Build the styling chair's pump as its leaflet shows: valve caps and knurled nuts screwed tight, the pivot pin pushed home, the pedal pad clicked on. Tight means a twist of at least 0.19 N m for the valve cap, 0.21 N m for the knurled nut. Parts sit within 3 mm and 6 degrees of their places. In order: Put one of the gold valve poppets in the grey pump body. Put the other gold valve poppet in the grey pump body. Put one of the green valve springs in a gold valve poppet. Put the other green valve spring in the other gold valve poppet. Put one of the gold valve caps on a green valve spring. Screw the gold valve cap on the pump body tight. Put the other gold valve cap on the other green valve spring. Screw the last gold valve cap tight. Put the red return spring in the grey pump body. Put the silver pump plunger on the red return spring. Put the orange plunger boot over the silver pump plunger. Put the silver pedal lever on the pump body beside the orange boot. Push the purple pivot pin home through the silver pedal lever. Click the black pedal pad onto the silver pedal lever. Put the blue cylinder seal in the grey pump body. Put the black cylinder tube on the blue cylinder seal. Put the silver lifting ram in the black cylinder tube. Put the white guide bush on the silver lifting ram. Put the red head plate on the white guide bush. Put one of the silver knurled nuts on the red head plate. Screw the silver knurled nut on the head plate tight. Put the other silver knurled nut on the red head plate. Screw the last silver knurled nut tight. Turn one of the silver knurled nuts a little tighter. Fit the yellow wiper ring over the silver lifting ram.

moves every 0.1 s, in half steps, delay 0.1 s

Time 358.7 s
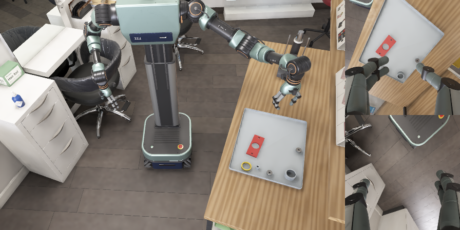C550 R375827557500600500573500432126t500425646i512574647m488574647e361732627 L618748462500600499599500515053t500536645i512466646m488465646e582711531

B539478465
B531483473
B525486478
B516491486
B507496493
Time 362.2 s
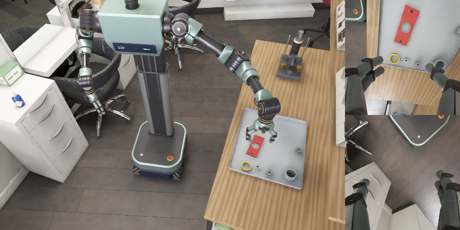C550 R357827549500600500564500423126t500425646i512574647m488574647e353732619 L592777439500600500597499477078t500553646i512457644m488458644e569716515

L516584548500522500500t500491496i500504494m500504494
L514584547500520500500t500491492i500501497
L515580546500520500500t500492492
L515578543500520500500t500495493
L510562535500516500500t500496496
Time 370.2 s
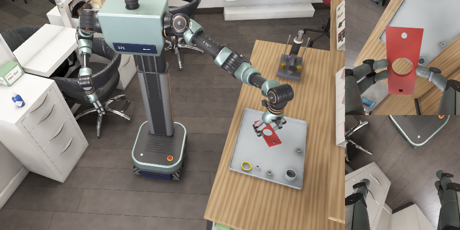C550 R357827549500600500564500423126t500425646i512574647m488574647e353732619 L593745427500600500596500526048t500533632i512467633m488467633e562708498

L497492505
hold
hold
hold
L496494502 B499501502
B494505509
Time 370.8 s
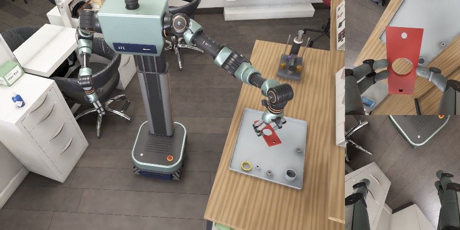C550 R357827549500600500564500423126t500425646i512574647m488574647e353732619 L593745428500600500597500526048t500533632i512467633m488467633e563708498

B486511521
B478517533
B471523544
B464528554
B457532564
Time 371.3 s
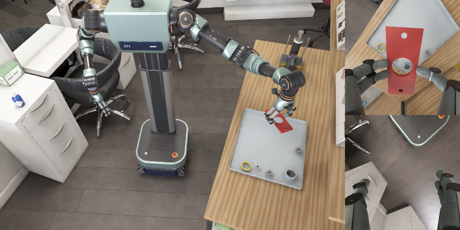C550 R367827548500600500571500429126t500425646i512574647m488574647e357732618 L613745449501600501594499535048t500533632i512467633m488467633e578708517

B453534570
B449536576
B448536577
B447537579
B449537577
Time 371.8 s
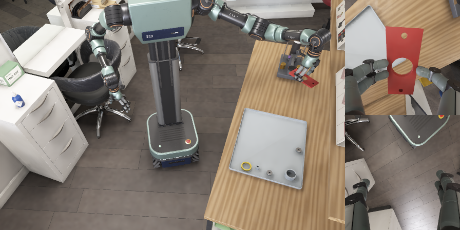C550 R398827551500600500587500450126t500425646i512574647m488574647e369732616 L662745520500600501581500558048t500533632i512467633m488467633e609708576

B453535571
B455533567
B462528557
B468524549
B475519539
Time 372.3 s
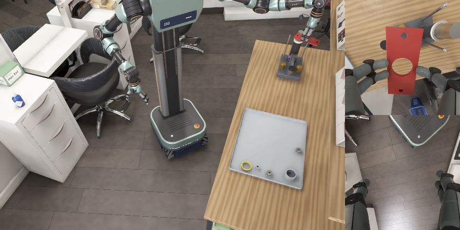C550 R427827562499600500597500474126t500425646i512574647m488574647e382732617 L689746600500600500564500577048t500533632i512467633m488467633e623708639

B483513526
B492506513
hold
hold
hold
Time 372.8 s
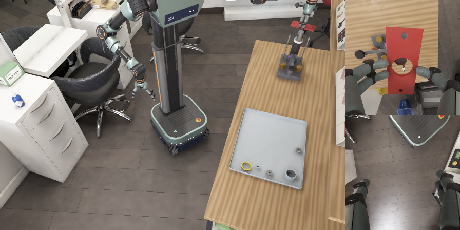C550 R435827567500600500598500483126t500425646i512574647m488574647e386732618 L693745628500600500557500582048t500533632i512467633m488467633e624708661

hold
L498494508500500500500
hold
L496494502
hold
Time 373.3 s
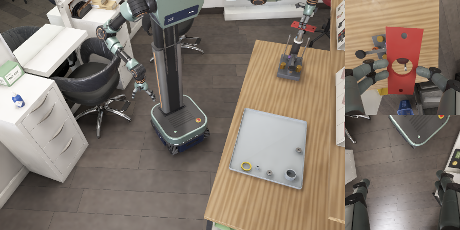C550 R435827567500600500598500482126t500425646i512574647m488574647e386732618 L693745627500600501557500582048t500533632i512467633m488467633e624708661

hold
L496494500t500482491
L495500504500494500500
L495506504500486500500
L495512504500478500500
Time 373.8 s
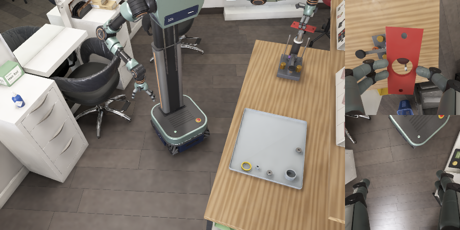C550 R435827566500600500598500482126t500425646i512574647m488574647e386732618 L693746626500600501555500583048t500533632i512467633m488467633e624708661

L494516503500474500500
L494514503500476500500
L495508501499484497500
L496502502501492498500
L496496502500498500500
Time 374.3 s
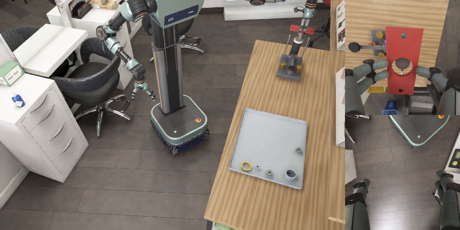C550 R435827567500600500598500482126t500425646i512574647m488574647e386732618 L692751627500600501538499592048t500533632i512467633m488467633e623710662

hold
hold
L496498500
L495504501500498500500
L495514501
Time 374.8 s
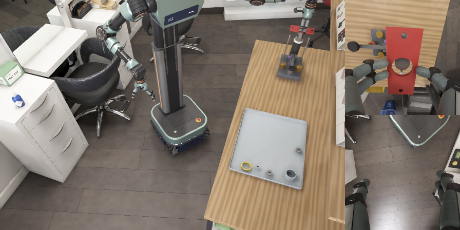C550 R434827567500600500598500482126t500425646i512574647m488574647e386732618 L692751627500600501537499593048t500533632i512467633m488467633e623710662

L496520502
L497524501
L497524501
L496520500
L495514501
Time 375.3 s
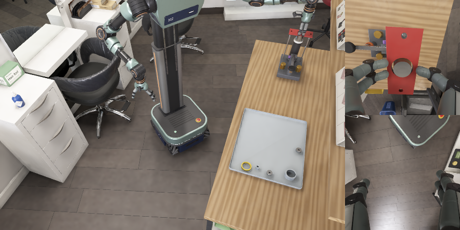C550 R435827567500600500598500482126t500425646i512574647m488574647e386732618 L692758627500600501536499593048t500533632i512467633m488467633e622712662

L496504502
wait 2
L496494500
hold
L496498500
L497504501
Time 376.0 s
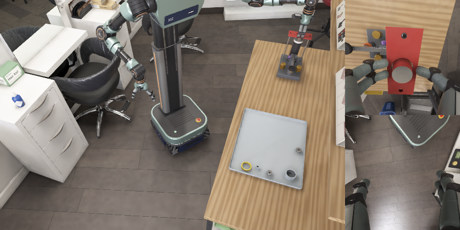C550 R434827567500600500598500482126t500425646i512574647m488574647e386732618 L692761627500600501536499593048t500533632i512467633m488467633e622713662

L497506501
L497506501
L496506500
L495506501
L496506502
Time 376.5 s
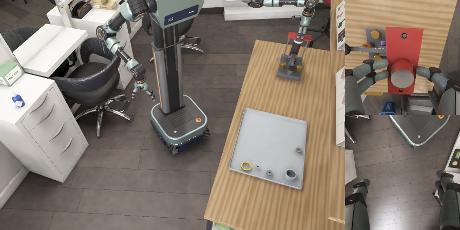C550 R435827567500600500598500482126t500425646i512574647m488574647e386732618 L692764627500600501536499593048t500533632i512467633m488467633e622714662

L497506501
L497506501
L497504501498500499500
L497504501
hold
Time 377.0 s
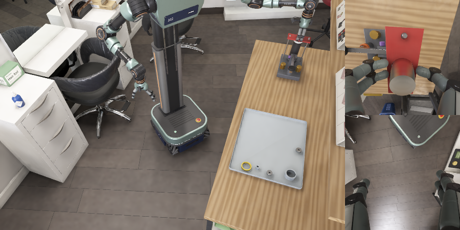C550 R435827566500600500598500482126t500425646i512574647m488574647e386732618 L692767627499600500536500593048t500533632i512467633m488467633e621715662

Lt500483490i500519492m500506497
hold
hold
hold
L496494500
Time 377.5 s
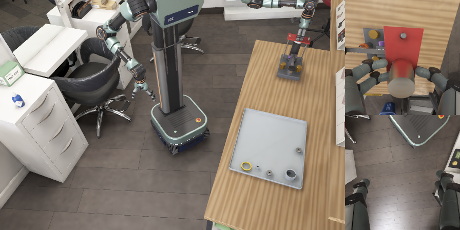C550 R435827567500600500598500482126t500425646i512574647m488574647e386732618 L693768627500600500536500593043t500532630i512466633m488476629e621715662

hold
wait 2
L497496498t500489495i500512495m500504498
L495498497t500498500i500502500m500501500
Lt500501501i500499502m500499500
L494494499t500502504i500497504m500497500
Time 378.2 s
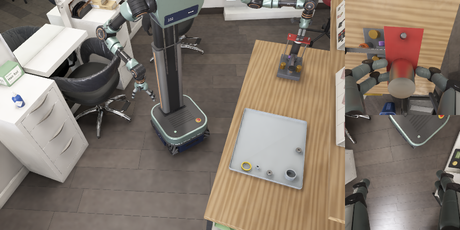C550 R434827567500600500598500482126t500425646i512574647m488574647e386732618 L692768627500600500536500593044t500533631i512466633m488476629e621715662

L496478500t500503505i500495506m500495500
L496458502t500503506i500495506m500489508
L499444502t500503503i500499502m500492507
L496442502t500504502m500493507
L496440502t500504501m500496503
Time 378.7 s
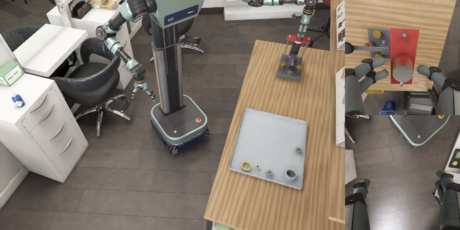C550 R434827567500600500598500482126t500425646i512574647m488574647e386732618 L692759627500600500536500593056t500536637i512461640m488465636e622713663

L495442501t500499498i500504495m500503495
L482458495t500492491i500512491m500511493
L466474487500496500500t500488492
L441490478500492500500t500497498i500499501m500499501
L422496471500490500500t500495497i500502498m500503498
